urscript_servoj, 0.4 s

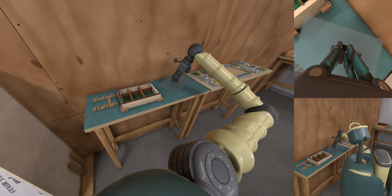R joints 116 112 93 115 93 95 -6, 436 -740 86, 40 5 -91, 14 -99 1, 16. Torso joints 456. Camera 110 -85 457, 54 -55 -63, -72 -69 -1
servoj([2.0292, 1.9595, 1.6252, 2.0036, 1.6285, 1.6625, -0.0962])
rq_move(219)
set_torso([0.456])

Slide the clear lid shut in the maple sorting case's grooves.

servoj([1.9818, 1.9451, 1.6447, 2.0873, 1.4628, 1.6665, 0.4042])
rq_move(255)
